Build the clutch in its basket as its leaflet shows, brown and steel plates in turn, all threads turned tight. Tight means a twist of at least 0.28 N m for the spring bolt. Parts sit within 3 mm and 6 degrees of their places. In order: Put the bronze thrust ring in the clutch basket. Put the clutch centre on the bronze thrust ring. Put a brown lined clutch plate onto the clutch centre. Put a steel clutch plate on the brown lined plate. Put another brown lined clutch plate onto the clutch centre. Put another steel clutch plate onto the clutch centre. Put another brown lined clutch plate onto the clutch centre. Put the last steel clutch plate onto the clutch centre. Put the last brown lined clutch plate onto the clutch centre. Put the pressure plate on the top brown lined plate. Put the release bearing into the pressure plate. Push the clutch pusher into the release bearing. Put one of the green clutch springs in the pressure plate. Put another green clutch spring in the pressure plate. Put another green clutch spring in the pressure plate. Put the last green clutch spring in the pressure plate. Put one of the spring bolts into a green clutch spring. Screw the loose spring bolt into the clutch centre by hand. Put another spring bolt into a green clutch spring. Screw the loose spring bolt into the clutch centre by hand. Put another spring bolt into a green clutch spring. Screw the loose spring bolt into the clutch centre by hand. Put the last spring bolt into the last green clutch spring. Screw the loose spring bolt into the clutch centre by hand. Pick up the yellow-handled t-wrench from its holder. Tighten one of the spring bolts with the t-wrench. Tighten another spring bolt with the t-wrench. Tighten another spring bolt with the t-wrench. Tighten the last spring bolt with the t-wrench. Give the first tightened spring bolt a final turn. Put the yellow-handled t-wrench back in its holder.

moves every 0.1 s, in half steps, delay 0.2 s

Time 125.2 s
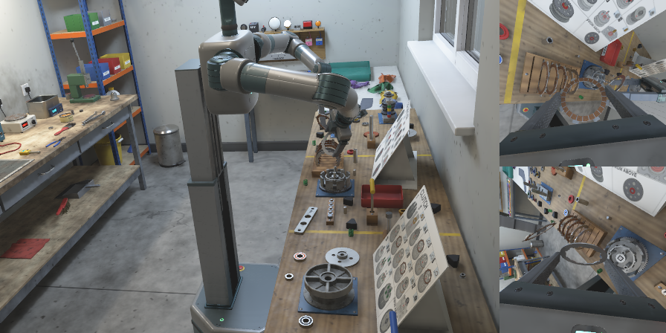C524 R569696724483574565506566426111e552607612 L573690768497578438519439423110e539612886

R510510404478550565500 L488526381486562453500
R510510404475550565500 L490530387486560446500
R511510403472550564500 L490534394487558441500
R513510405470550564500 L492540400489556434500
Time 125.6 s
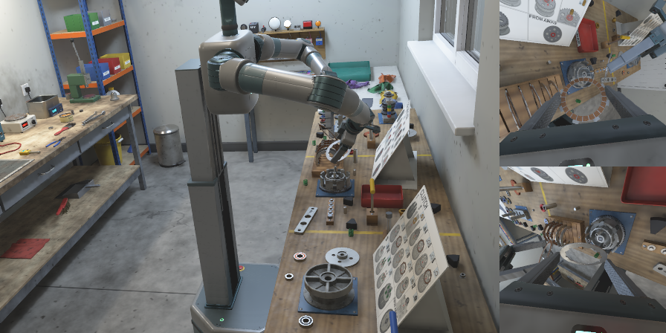C524 R572698708472573562458549424111e547607606 L571694746491574434474434430110e556621873

R512508410469546559500 L494544406491554430500
R509506427474538549500 L494548410493550426500e537566421
R506504446480526534500 L496548412495548425500
R501502470488514518500 L495552415498548422500
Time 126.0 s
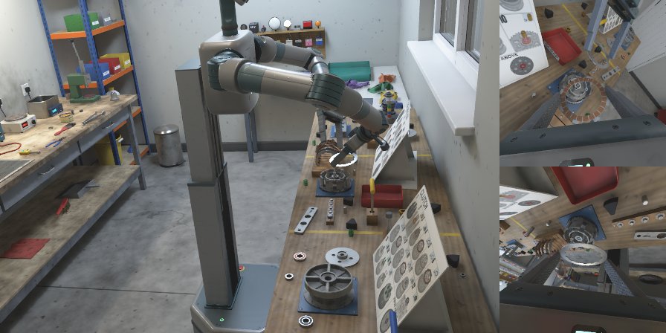C524 R574700691463571559424514436111e546605604 L571702729497573432429451451110e566632859

L494554420502544427500
R498498497498502501500 L497550441502534444500
L497540462501520464500
L499526486500508483500
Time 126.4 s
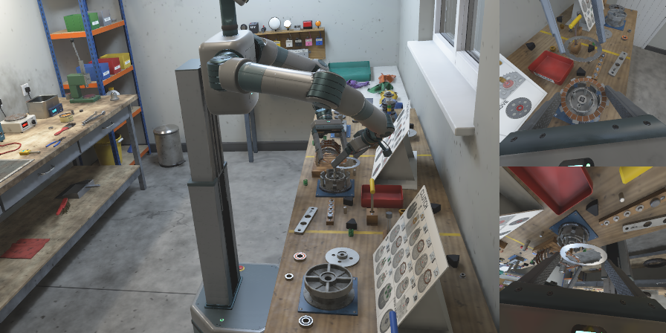C524 R575700686460571558418500443111e546604604 L570711714509571430404489476110e570645846

hold
hold
L498498501500500500500
hold
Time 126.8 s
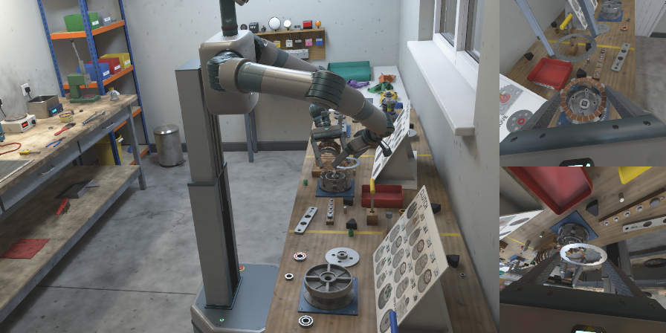C524 R575700686460571558418500443111e546603604 L570716711513570430402500481110e570651841

hold
L497498500
hold
R497500502
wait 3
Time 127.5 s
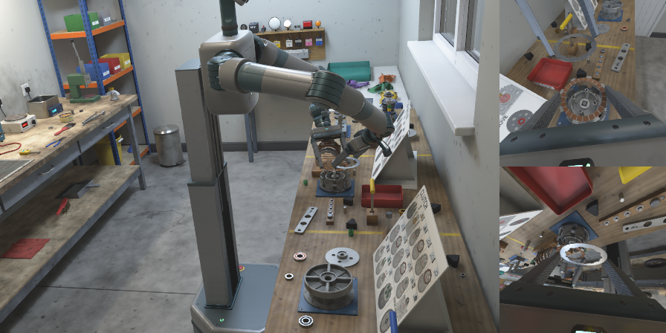C524 R575700686460571558418501443111e546604604 L570716711513570430402500481110e570651841

L498508501
L498516501
L498526501502502499500
L497528502
L497530502
